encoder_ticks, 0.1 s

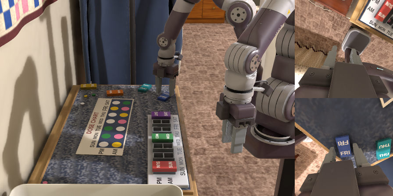R joints 23 13 28 114 0 25 -82, 348 -311 824, 0 0 -100, 86 -52 0, 51. L joints 40 -17 11 137 0 49 -26, 213 316 963, 1 0 -100, 25 -97 0, 40. Torso joints 602. Base. Camera 430 1117 1466, 0 -90 -43, -100 0 0
2312,2196,2365,3344,2053,2335,1109,51,2505,1855,2170,3612,2051,2601,1752,40,602,0,0,2048

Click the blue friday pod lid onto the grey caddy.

2311,2195,2367,3346,2045,2330,1117,51,2505,1854,2170,3612,2050,2600,1754,40,602,0,0,2048
